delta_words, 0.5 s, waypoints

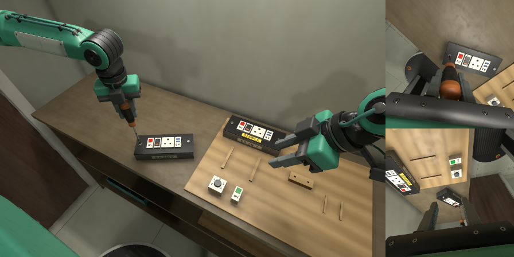R 176 391 258, -49 83 27, -49 -1 -87, 46. L -217 434 445, 0 100 0, 99 0 13, 29. Base. Camera 635, -3 76 65, 100 4 0

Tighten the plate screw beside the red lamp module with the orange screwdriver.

R right 0 tipaway 0 L down 5 cw 62 close 10 B500500500
